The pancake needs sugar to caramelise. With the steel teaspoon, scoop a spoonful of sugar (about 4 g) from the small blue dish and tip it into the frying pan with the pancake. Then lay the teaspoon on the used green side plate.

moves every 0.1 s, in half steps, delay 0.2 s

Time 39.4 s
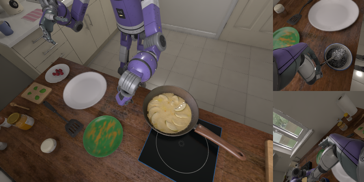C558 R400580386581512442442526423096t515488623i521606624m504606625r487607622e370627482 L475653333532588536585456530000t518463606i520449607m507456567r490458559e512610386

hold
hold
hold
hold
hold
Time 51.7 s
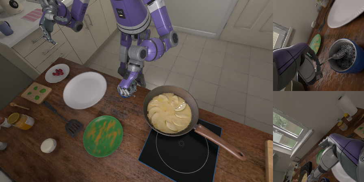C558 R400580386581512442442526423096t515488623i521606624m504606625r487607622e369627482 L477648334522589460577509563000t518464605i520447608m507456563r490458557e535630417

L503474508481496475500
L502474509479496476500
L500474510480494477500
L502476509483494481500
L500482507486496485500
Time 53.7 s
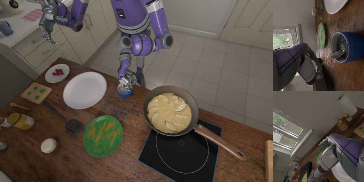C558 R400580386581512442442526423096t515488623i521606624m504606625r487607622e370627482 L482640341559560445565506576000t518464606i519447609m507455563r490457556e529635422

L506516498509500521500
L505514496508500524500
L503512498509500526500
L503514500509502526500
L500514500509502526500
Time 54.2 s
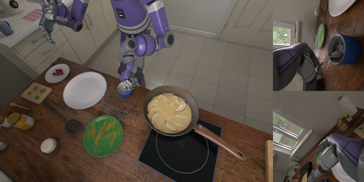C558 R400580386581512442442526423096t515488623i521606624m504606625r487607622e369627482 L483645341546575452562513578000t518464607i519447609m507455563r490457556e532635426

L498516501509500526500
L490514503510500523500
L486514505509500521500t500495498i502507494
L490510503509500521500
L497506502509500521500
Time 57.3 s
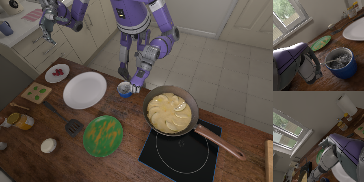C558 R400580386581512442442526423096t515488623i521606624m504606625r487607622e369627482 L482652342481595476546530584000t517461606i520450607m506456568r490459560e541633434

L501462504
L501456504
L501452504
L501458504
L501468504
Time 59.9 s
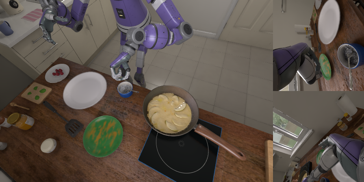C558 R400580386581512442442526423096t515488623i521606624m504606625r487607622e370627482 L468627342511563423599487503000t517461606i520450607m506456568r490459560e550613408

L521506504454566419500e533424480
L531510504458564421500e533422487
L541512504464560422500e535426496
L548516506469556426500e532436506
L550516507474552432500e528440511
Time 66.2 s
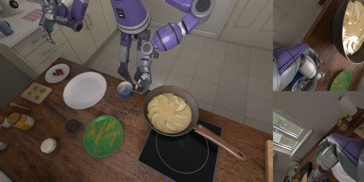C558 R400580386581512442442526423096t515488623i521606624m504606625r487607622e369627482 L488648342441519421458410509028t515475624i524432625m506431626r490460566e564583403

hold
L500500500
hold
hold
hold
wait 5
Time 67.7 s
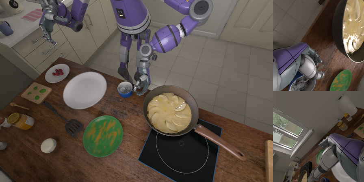C558 R400580386581512442442526423096t515488623i521606624m504606625r487607622e369627482 L486649340441520421458410509026t515473624i524433625m506433626r490460566e563584401

Lt500496500i500504500m500506500
Lt500496500i500504500m500506500
Lt500496500i500504500m500506499
Lt500496500i500504500m500506499
Lt500496500i500505500m500506500
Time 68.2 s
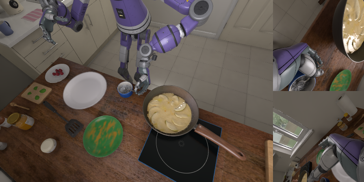C558 R400580386581512442442526423096t515488623i521606624m504606625r487607622e369627482 L486649340441519421458410509011t515467624i524439625m506442626r490460566e562584401

Lt500496500i500505500
Lt500495500i500505500
Lt500500499i500505500m500500499
Lt500497499i500501500m500503499
Lt500492497i499502498m499506497r500500498
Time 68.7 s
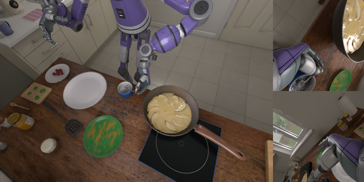C558 R400580386581512442442526423096t515488623i521606624m504606625r487607622e369627482 L486649340441520421458410509000t515462625i524446625m506448626r490460566e562584401

Lt501486496i498504498m499508497r500500497
Lt501485495i499505498m499508496
Lr500500497
Lm499509495r500500497
hold
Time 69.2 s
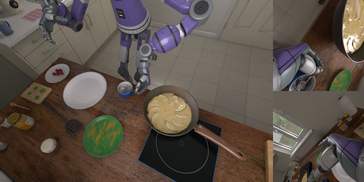C558 R400580386581512442442526423096t515488623i521606624m504606625r487607622e369627482 L486649340441520421457410509000t515460624i523447625m506448626r490460563e563584401

Lr500500497
hold
hold
Li498505498m500508496r500499498
hold
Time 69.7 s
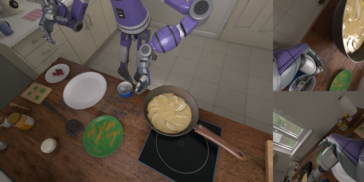C558 R400580386581512442442526423096t515488623i521606624m504606625r487607622e369627482 L486649340441520421457410509000t515460624i524448625m505449626r490460559e562584401

L501496502
L504488502494500499500r500499498
L504478502489502496500
L504474502487502492500
L502474503487500490500
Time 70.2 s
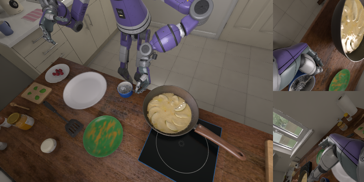C558 R400580386581512442442526423096t515488623i521606624m504606625r487607622e369627482 L487647340441518421457411512000t515460624i523447625m506448626r490458557e563584402

L501470504485498484500
L496468505483498478500
L496468505481498475500
L495468506481498475500
L494470505482496473500
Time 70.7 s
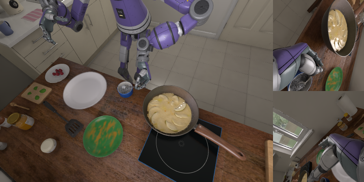C558 R400580386581512442442526423096t515488623i521606624m504606625r487607622e369627482 L487639341444515419444421524000t515460624i523447625m506449626r490458556e563584402

L494472505484496472500
L492476506485498474500
L494480505486498478500
L495484504488498484500
L497490502493498490500
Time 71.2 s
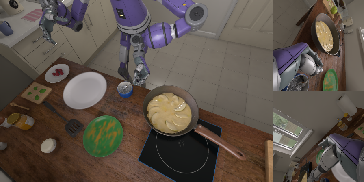C558 R400580386581512442442526423096t515488623i521606624m504606625r487607622e369627482 L485632343449516415426442534000t515460624i523447625m506449626r490458556e558588398

L498496501
L500498500499500498500
hold
hold
hold
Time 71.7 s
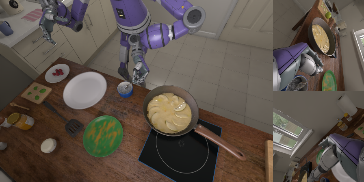C558 R400580386581512442442526423096t515488623i521606624m504606625r487607622e369627482 L485630343451515414422449536000t515460624i523447625m506449626r490458556e556590397

hold
hold
hold
hold
hold
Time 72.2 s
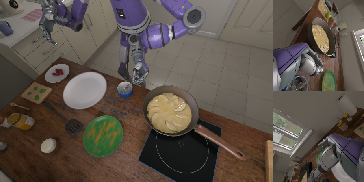C558 R400580386581512442442526423096t515488623i521606624m504606625r487607622e369627482 L485630343451515414422449536000t515460624i523447625m506449626r490458556e556590397

L499504496498504494500
L497508492494508489500
L494512489494510485500
L496516491495510486500
L498522491
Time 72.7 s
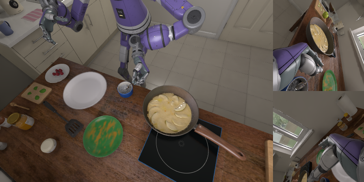C558 R400580386581512442442526423096t515488623i521606624m504606625r487607622e369627482 L484631342449515416421454540000t515460624i523447625m506449626r490458556e556591397

L504526495502504503500t500488496r500499500
L505524496507502512500
L508522497512500519500
L508520494514500522500
L508520494515500524500
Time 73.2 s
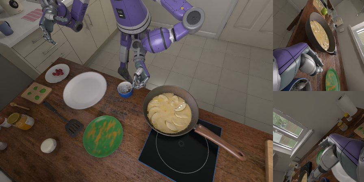C558 R400580386581512442442526423096t515488623i521606624m504606625r487607622e369627482 L484637340445516418423452543000t515461624i523447625m506449625r490457556e556591398

L505520496515500524500
L503520500517500522500
L501522502517500522500
L497522502514500522500
L492518506513500520500
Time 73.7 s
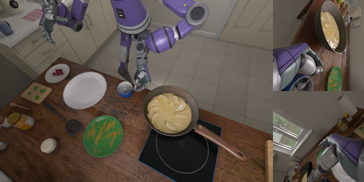C558 R400580386581512442442526423096t515488623i521606624m504606625r487607622e369627482 L486642340442515420436431534000t515461624i523447625m506449625r490457556e560588400

L489516508513502520500
L494512505513502520500
L502508499514500522500
L508508494515500524500
L510506493515500524500
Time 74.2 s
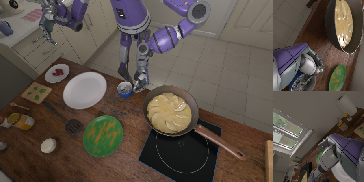C558 R400580386581512442442526423096t515488623i521606624m504606625r487607622e369627482 L484647341439513422451416524000t515461624i523448625m506449625r490457556e561587401

L509504496516500521500
L509504496516502521500
L508504494515502524500
L508504494515500524500
L506502495515500524500
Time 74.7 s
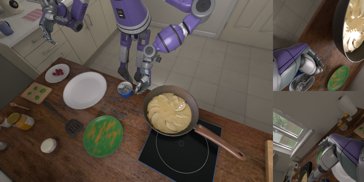C558 R400580386581512442442526423096t515488623i521606624m504606625r487607622e369627482 L486648339436511424470405511000t515461624i523448625m506449626r490457556e565582404

L506502498514500522500
L506500498514500522500
L505500496514500522500
L503500498512500519500
L503500498508500514500
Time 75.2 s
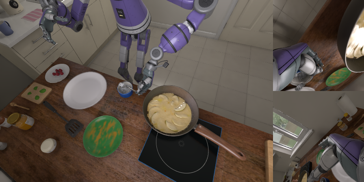C558 R400580386581512442442526423096t515488623i521606624m504606625r487607622e369627482 L488648338434508425492400497000t515461624i523448625m506449626r490457556e567579406

L503500500505502506500
hold
L500500500500500500500
hold
hold
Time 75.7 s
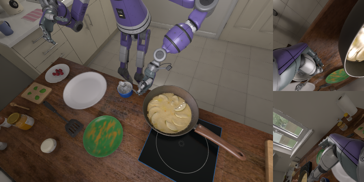C558 R400580386581512442442526423096t515488623i521606624m504606625r487607622e369627482 L488649338433506426500400492000t515461624i523448625m506449626r490457556e568578406

hold
hold
hold
L500482500501500502500
L500462500
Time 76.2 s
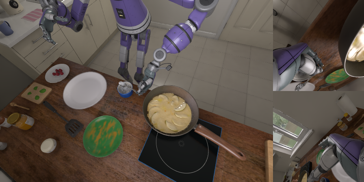C558 R400580386581512442442526423096t515488623i521606624m504606625r487607622e369627482 L488649338433506426500400492000t515461624i523448625m506449626r490457556e568578406

L500442500502500503500
L498430501
L502420499502500506500
L508420497502498506500
L526428491502492503500
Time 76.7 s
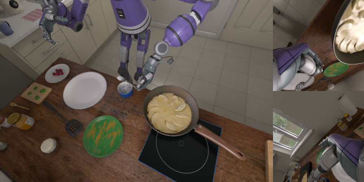C558 R400580386581512442442526423096t515488623i521606624m504606625r487607622e369627482 L488635338433506426502401490000t515461624i523448625m506449626r490457556e570572409

L542436483502488503500
L557462476501484504500
L568482471500480503500e512482526
L573492467500478500500e509490521
L573496467500478500500
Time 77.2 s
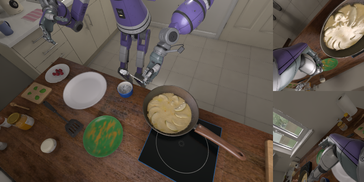C558 R400581387581512443442526423096t515488623i521606624m504606625r487607622e369627482 L499619333442505419507401489000t515461624i523448625m506449626r490457556e575562416

L576502468500476500500
L577496466498476501500
L574502469500476500500
L574500469500476500500
L573500467500476497500
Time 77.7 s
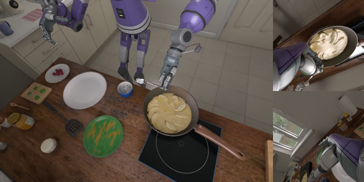C558 R400580386581512442442526423096t515488623i521606624m504606625r487607622e369627482 L522619323462505408509401491000t515461624i523448625m506449626r490457556e576559421

L570500470501476494500
L565502470500478490500
L559502472499480486500
L550504477499482478500
L538502481497486470500
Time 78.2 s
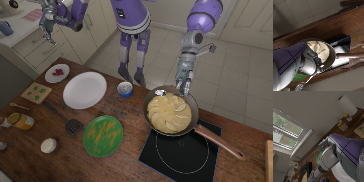C558 R400580386581512442442526423096t515488623i521606624m504606625r487607622e369627482 L540619315480506402505400493000t515461624i523448625m506449626r490457556e576559421

L523500487496492465500
L510498493497496462500
L499496496497498460500
L493496498497500460500
L489494498495502461500
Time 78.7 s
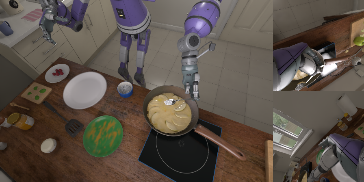C558 R400580386581512442442526423096t515488623i521606624m504606625r487607622e369627482 L547619311491507401475403495000t514461624i523448625m506449626r490457556e575562417

L486492498497504460500
L483490498497504457500
L480488497497504457500
L479486499497504457500
L478486497497504457500
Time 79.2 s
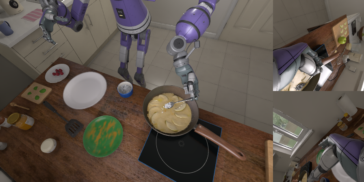C558 R400580386581512442442526423096t515488623i521606624m504606625r487607622e369627482 L543617311491508401437422500000t514461624i523448625m506449626r490457556e572567411

L478486497498504461500
L480488497497502467500
L483490498498502471500
L487492500499502476500
L490492500498502481500
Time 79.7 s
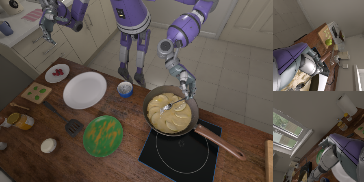C558 R400580386581512442442526423096t515488623i521606624m504606625r487607622e369627482 L538614310490509401415447503000t515461624i523448625m506449626r490457556e569572407

L493496500499502488500
hold
L500500500499500498500
hold
hold
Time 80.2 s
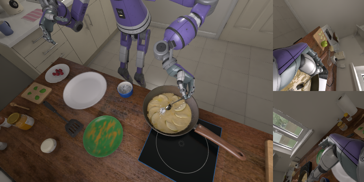C558 R400580386581512442442526423096t515488623i521606624m504606625r487607622e369627482 L536612310490510401410457505000t515461624i523448625m506449625r490457556e567574405

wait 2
Lt500487495i500504498
L499496498501500502500
L493484498502498509500
L486472495503494518500
L477464493504492525500
L459462489506490531500e481498475
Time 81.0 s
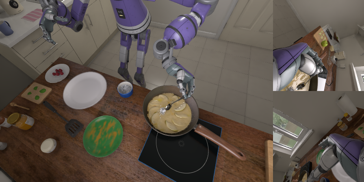C558 R400580386581512442442526423096t515488623i521606624m504606625r487607622e369627482 L536610310491510401412453504000t515460624i524447625m506449626r490457556e567574405

L429468483513484533500e456514448
L405482477516480531500e429528426
L389504474519480528500
L387518473522480526500
L391532475523482527500
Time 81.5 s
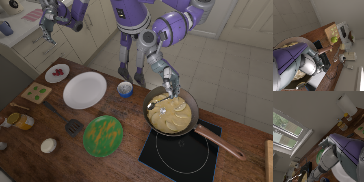C558 R400581386581512442442526423096t515488623i521606624m504606625r487607622e369627482 L518603306501519402429431486000t515460624i524447624m506449626r490457556e558577395

L400544478526484531500
L409554479525484533500
L414560480527484535500
L423564481525488533500
L428564482521490531500
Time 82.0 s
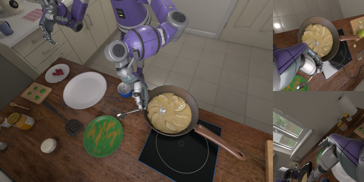C558 R400580386581512442442526423096t515488623i521606624m504606625r487607622e369627482 L491616300508543410454422458000t515460624i524447624m506449626r490457556e530584379

L435562484518492527500
L445556487513494520500
L450552488508496514500
L454552489506498508500
L454552489
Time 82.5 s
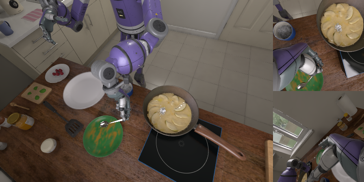C558 R400580386581512442442526423096t515488623i521606624m504606625r487607622e369627482 L473633296503560420478422441000t515460624i524447624m506449626r490457556e510588375

L457550490
L467540493498502501500
L478528494
L490512497
L497502500
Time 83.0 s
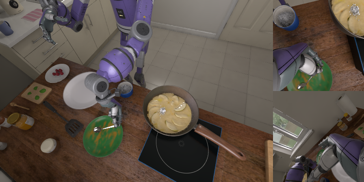C558 R400580386581512442442526423096t515488623i521606624m504606625r487607622e369627482 L462646294502561421480423440000t515460624i524447624m506449626r490457556e493590376

hold
hold
L501506504506500501500
L502514509510500503500
L500518510514498505500
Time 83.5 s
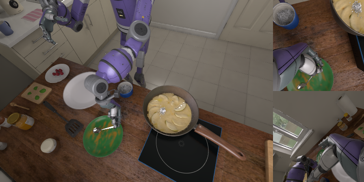C558 R400580386581512442442526423096t515488623i521606624m504606625r487607622e369627482 L461647294501562421480423439000t515460624i524447624m506449626r490457556e491590377

L501520512514498505500
L501518512511498504500
L500520510510500503500
L501518504
L500516500
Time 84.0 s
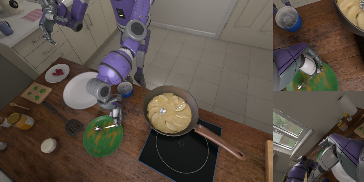C558 R400580386581512442442526423096t515488623i521606624m504606625r487607622e369627482 L461652297500570429483430431000t515460624i524447624m506449626r490457556e487589377

L500510500t501487495m499509495
hold
hold
hold
L500500497500498500500t501494498i499502499m500504498
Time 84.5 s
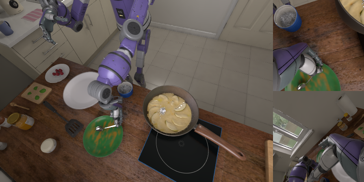C558 R400580386581512442442526423096t515488623i521606624m504606625r487607622e369627482 L461655297499571430483430430000t515460624i524447624m505449625r490457556e484588378

L499498496t500500501i500501500m501500500
L498496497t500501500i500499500m500499500e472482503
L499496498t500501500i500498500m500498500e484488502
L500496500t500501499i500497500m499498500e502498499
Lt500502500i500497500m500497500e520510497
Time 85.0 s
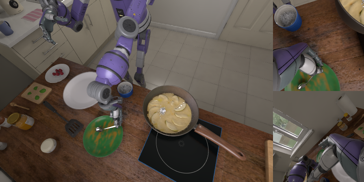C558 R400580386581512442442526423096t515488623i521606624m504606625r487607622e369627482 L461654296500571429484430430000t515462625i524447625m505448626r490457556e479586379

L499498506t500506500i500494501m500491500r500501504
L500498513i500494500m501492499r500503506
L501494517m501493500r500503507
L502496519i500498500m501494500r500501505
L501496517i500499501m501496501r500500504
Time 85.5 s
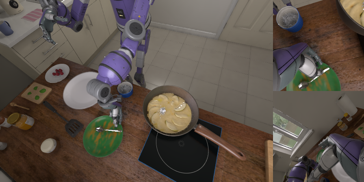C558 R400580386581512442442526423096t515488623i521606624m504606625r487607622e369627482 L461653298500571429484430430012t515468624i524440625m505441624r490459560e486589377

L501494514m501500500
L502496509m500501500r500500502
hold
hold
hold
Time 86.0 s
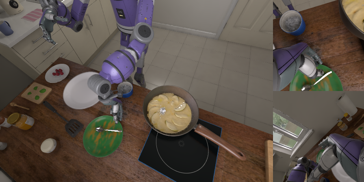C558 R400580386581512443442526423096t515488623i521606624m504606625r487607622e369627482 L461652302500571429484430430016t515469624i524438626m506437625r490460566e495593377

L499482508500496503500t500506500i500494500m500495500
L501464517498492504500t500511500i500489500m500490500
L501452527496486508500t500516500i500484500m500485500
L498452534495480514500t500501500i500499500m500499500
L494458535495476516500t500501500i500499500m500499500
L489468536493470518500t500504500i500496500m500496500
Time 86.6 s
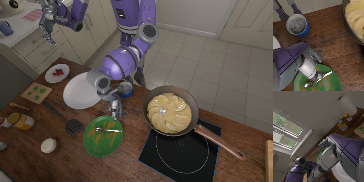C558 R400580386581512443442526423096t515488623i521606624m504606625r487607622e369627482 L461645305502570428490429430035t515478624i524428626m506428625r490460566e502593377

L488474537491464522500t500513500i500487500m500487500
L485476539491460524500t500517500i500484500m500483500
L483478541491458527500t500518500i500483500m500482500
L481480542489456528500t500518500i500482500m500482500
L483482543489454528500t501518498i500484498m500483499
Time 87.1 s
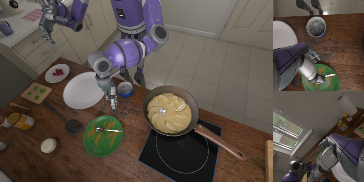C558 R400580386581512443442526423096t515488623i521606624m504606625r487607622e369627482 L459636315511566425524425438057t515489625i524417626m506417625r490460566e512597379

L487486545491454527500i500489498m500489500
L488490544491454527500m500494500
L490492543489454528500
L491494544489454528500
L492494546489454528500e506538528
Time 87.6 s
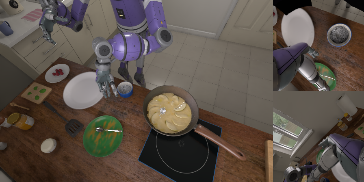C558 R400580386581512443442526423096t515488623i521606624m504606625r487607622e369627482 L455631327526563427564432464096t515512623i524396625m506394625r490460566e518604383

L495496544491456527500
L497500545491456527500
L497502545488454527500
L498502544488454527500
L499504541489456526500
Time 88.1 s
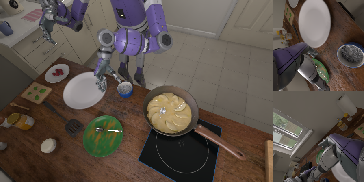C558 R400580386581512443442526423096t515488623i521606624m504606625r487607622e370627482 L454630340538565435587452503096t515513623i524394624m506394625r490460566e520614390

L500506540489456526500
L500508540489456526500
L502512539489458526500
L503518533491462524500
L503524528491464522500
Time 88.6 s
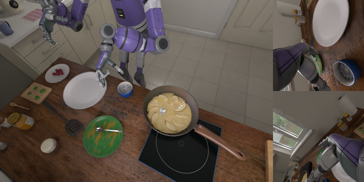C558 R400580386581512443442526423096t515488623i521606624m504606625r487607622e370627482 L455632352547570446586477545096t515513623i524394624m506394625r490460566e518624399

L503528520492470516500
L504530512492476513500
L505526506496482511500
L504518505498488507500
L501510504
